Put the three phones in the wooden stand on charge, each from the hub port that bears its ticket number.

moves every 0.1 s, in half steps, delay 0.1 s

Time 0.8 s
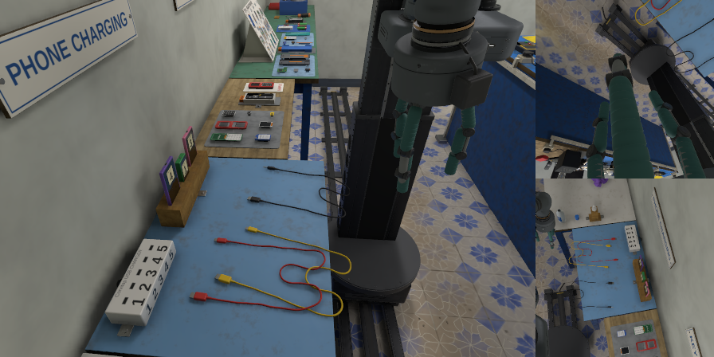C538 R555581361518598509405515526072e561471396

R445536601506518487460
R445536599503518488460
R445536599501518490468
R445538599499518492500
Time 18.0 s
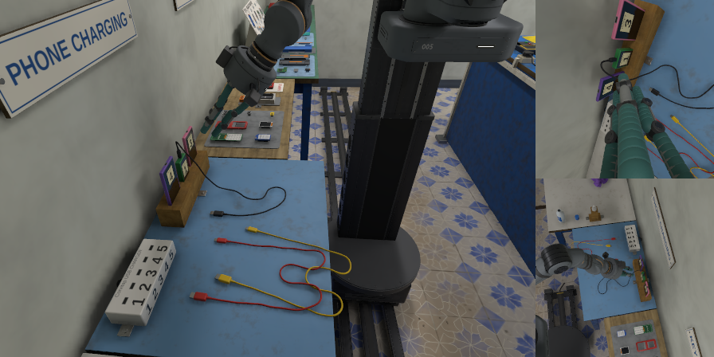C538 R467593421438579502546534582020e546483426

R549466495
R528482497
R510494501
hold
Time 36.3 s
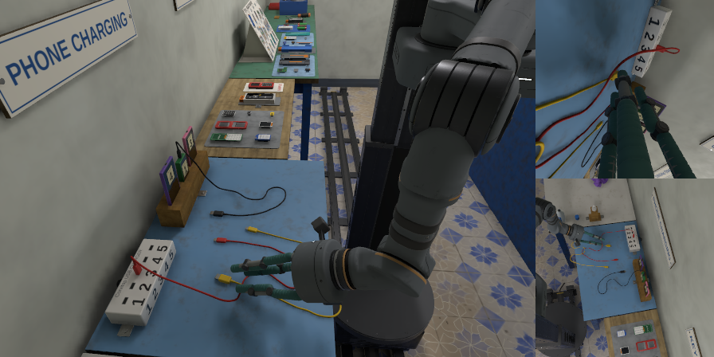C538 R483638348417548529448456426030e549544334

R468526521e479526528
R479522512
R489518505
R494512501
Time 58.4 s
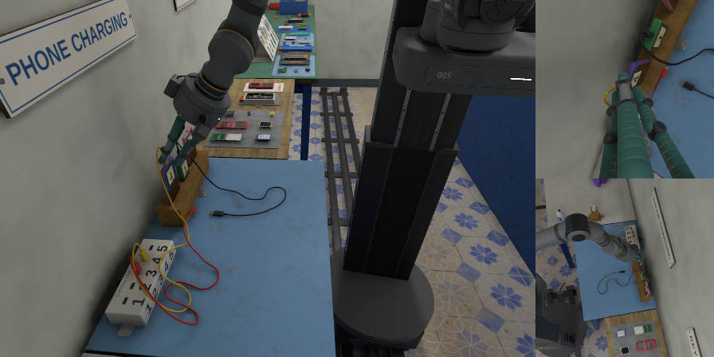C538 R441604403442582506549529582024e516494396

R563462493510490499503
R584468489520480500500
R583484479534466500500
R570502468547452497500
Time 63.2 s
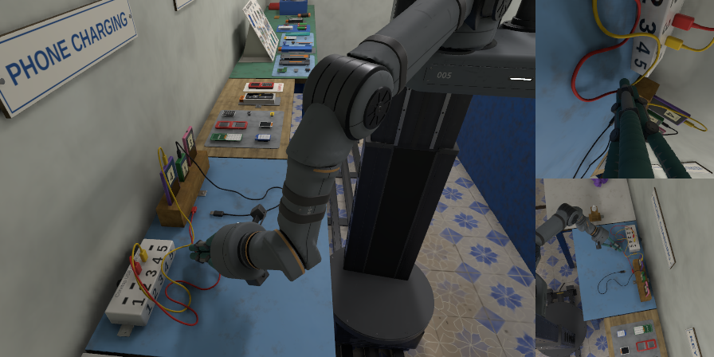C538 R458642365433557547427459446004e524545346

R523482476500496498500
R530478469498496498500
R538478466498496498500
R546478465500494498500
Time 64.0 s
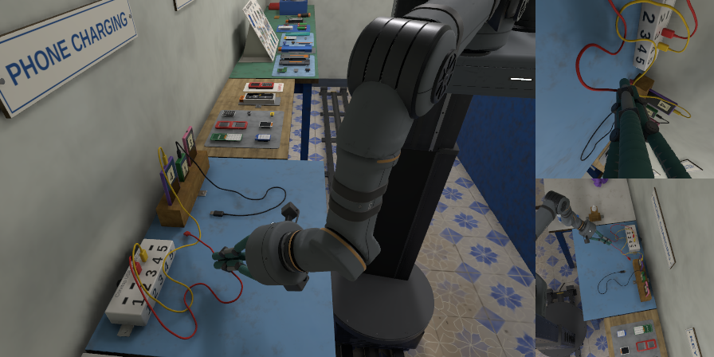C538 R476633352431560539431460439004e536530334

R563500491500490498500
R565506497498492498500
R564510501498492496500
R562512505498492496500
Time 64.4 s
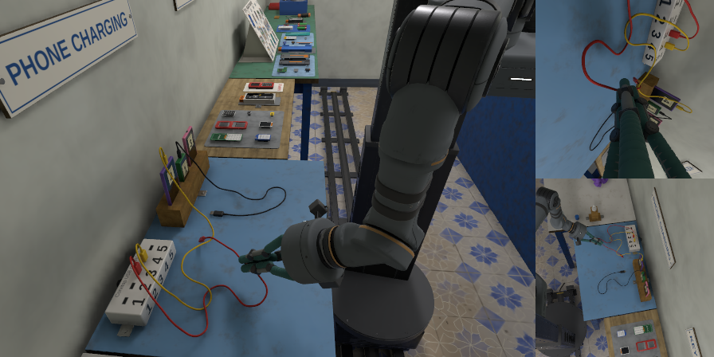C538 R490634351429562533435461434004e544528329

R561516509498492498500
R559522515500492498500
R554524518500492498500
R548524519498494498500
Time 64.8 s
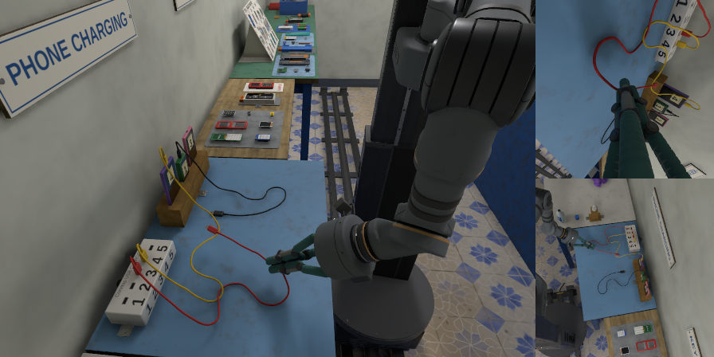C538 R501637354428563529439461431004e550531327

R544524519498494498500
R536522516500496498500
R529518511500498498500
R521514508500498498500
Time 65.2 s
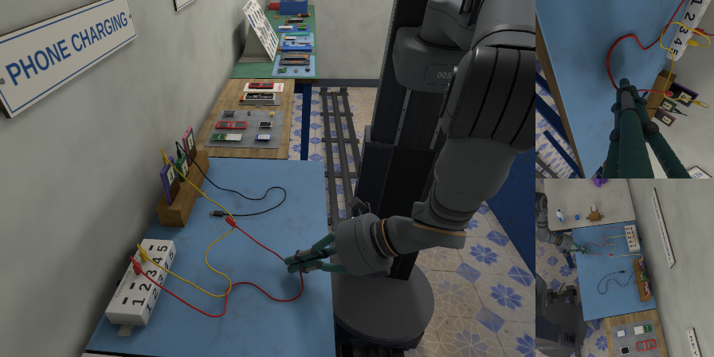C538 R510642358427564526441461429004e556537325

R515510506
hold
R502502500
hold
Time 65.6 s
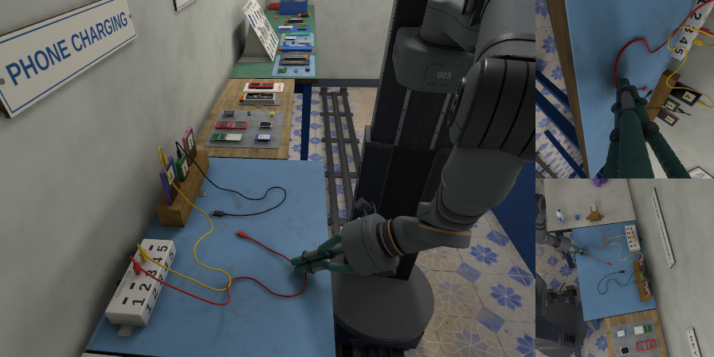C538 R513644359428564525442462428004e558539324

hold
hold
hold
hold
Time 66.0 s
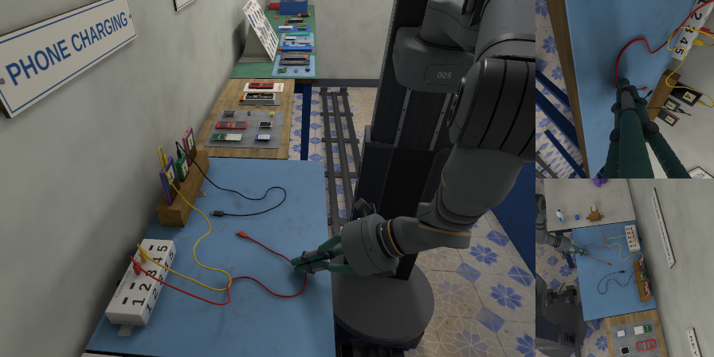C538 R513644359428564525441462429004e558539324

hold
hold
hold
hold
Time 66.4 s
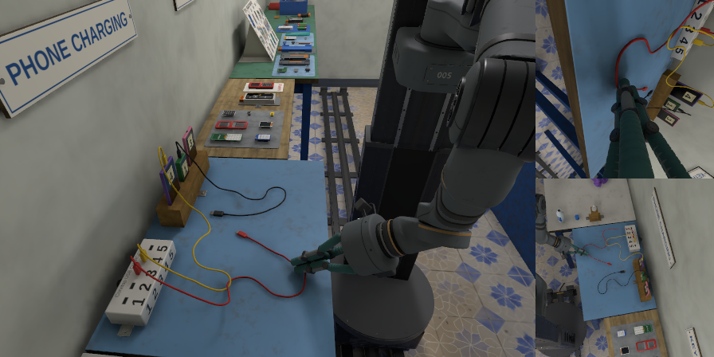C538 R513644359428564525441462429004e558539324

hold
hold
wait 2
R500500500500500500522
hold
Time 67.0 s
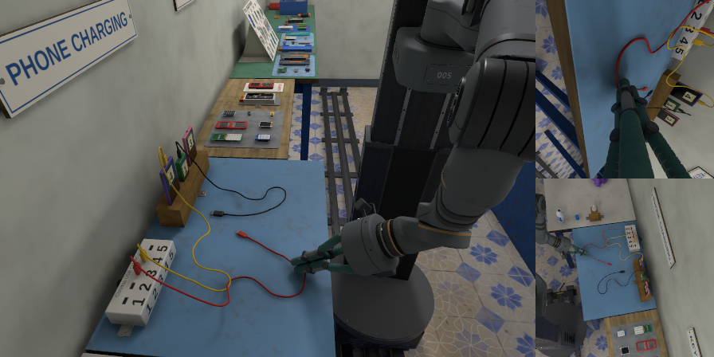C538 R513644359428564525441462429004e558539324

hold
hold
hold
hold
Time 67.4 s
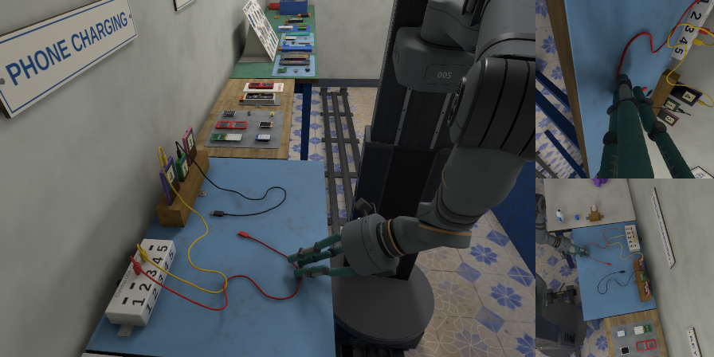C538 R513644359428564525441462429025e558539324

R498498502
R498478502
R491454507500504500500
R465442524502518502500
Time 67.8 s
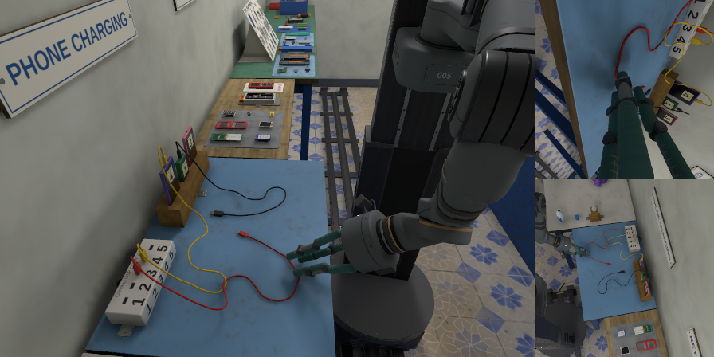C538 R513640359428564525441462429026e558537324

R435444543504530504500
R416466553503536506500
R413492555503534506500
R437510541504522504500
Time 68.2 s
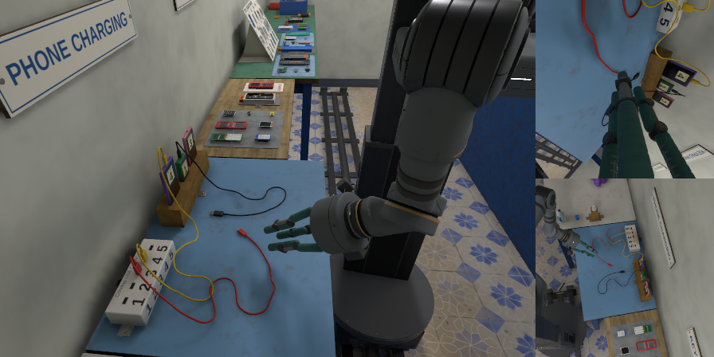C538 R498631368433562542428461443026e545526329

R463518524502510504500
R485512510
hold
hold
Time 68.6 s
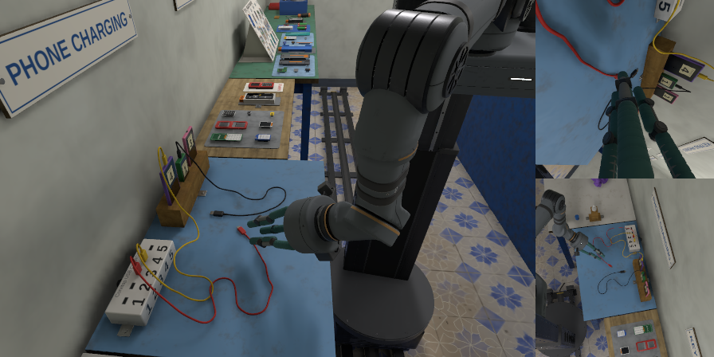C538 R491634373435560547425460448026e536530335

hold
hold
hold
R493504507500504498500
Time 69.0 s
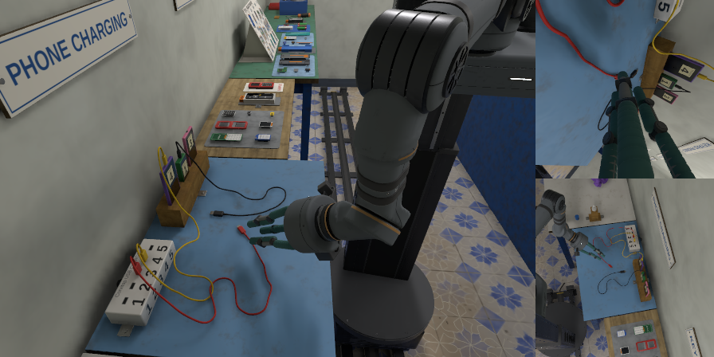C538 R491634373435560547425460448026e536530335

R486508517500512498500
R481512526500522500500
R479514530498528500500
R476518534500534500500
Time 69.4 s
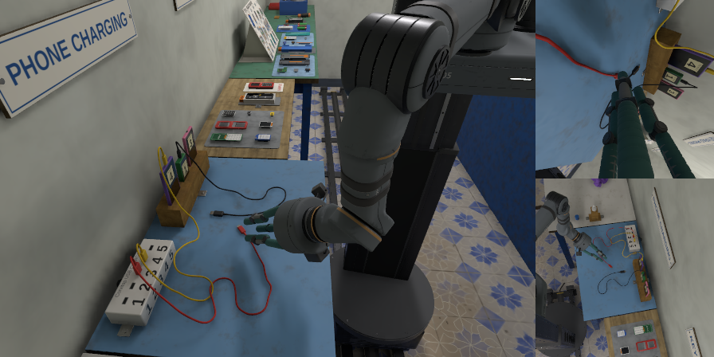C538 R487636377443561556418460459026e531532338

R474520533500534500500
R476524532500526500500
R479526528500514500500
R486524519500506500500
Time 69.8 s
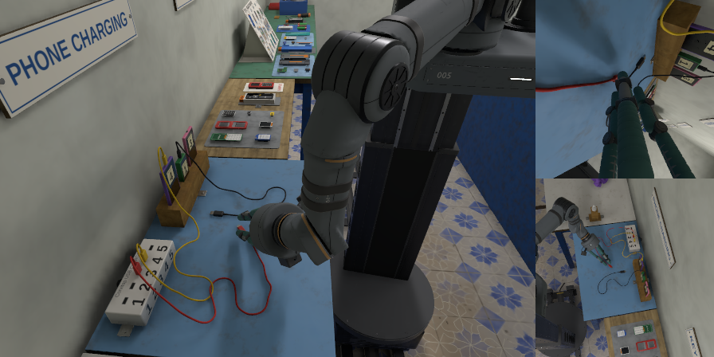C538 R483641383455560566411461475026e526537343

R493518511
R498512504
R498508500
R500508500498500500490
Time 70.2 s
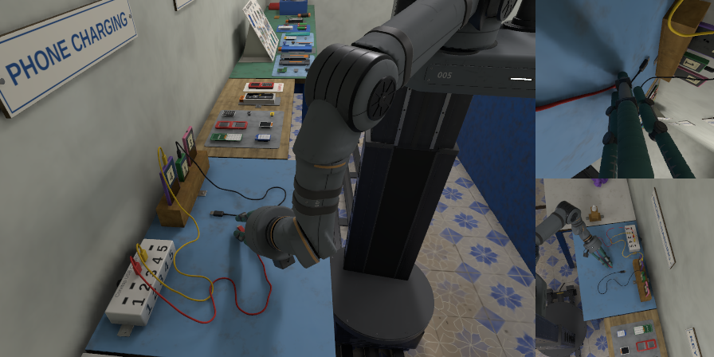C538 R481644385456560567411460477026e524541345

R500508500498500500490
R500508500500500500490
R500504502500500500479
hold
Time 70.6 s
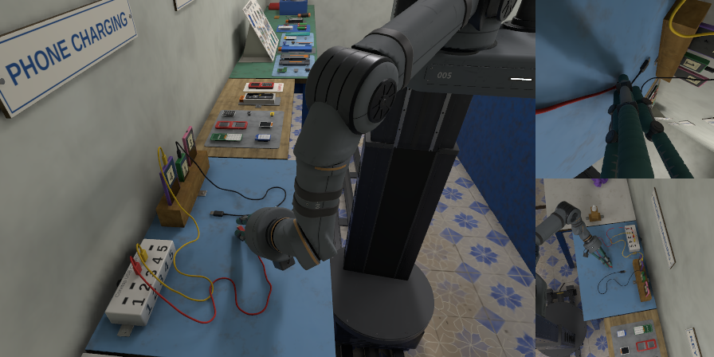C538 R481644385455560567411460477017e524542345

hold
hold
hold
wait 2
R500478504
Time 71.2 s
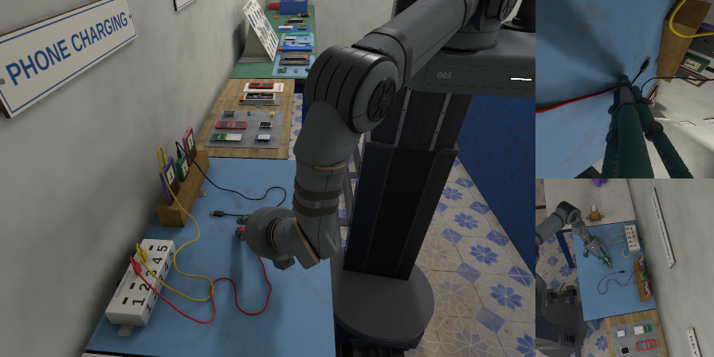C538 R481644385456560566411460477016e524542345

R497452506498502502500
R495424511487508513500
R494408519477516524500
R491408531466526532500
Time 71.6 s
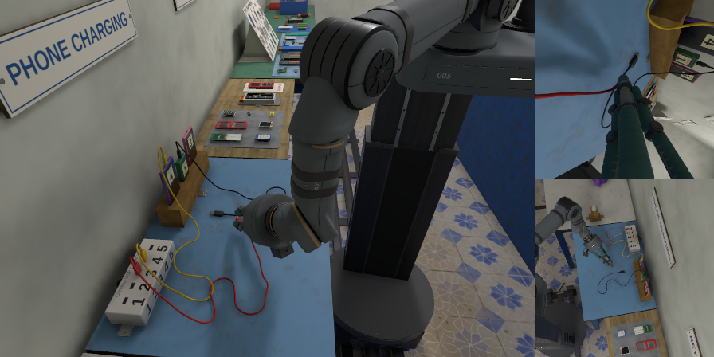C538 R481635386455561564413456481016e522531346

R488416539460532538500e496396554
R483426546455534539500
R482434550453536539500
R480444556452540537500
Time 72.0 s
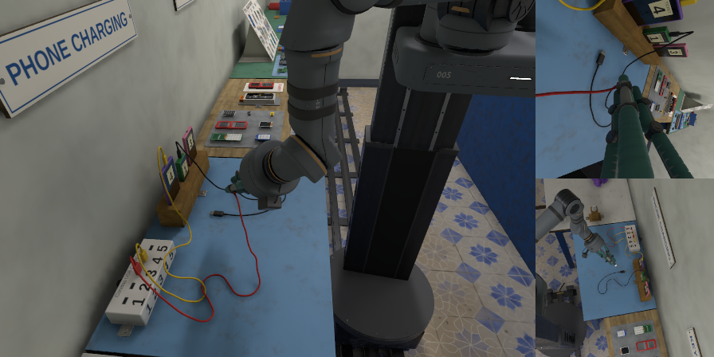C538 R478616394451567555427434515016e520507357

R477452560450540535500
R475458562448540534500
R477462564446542532500
R477468566444544530500
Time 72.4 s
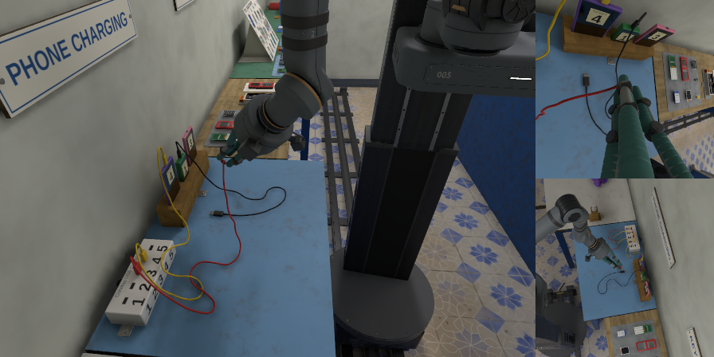C538 R473605407447572544457432559016e519493376

R474472568445544528500
R470474569445542526500
R470472569445542522500
R466474569443544520500
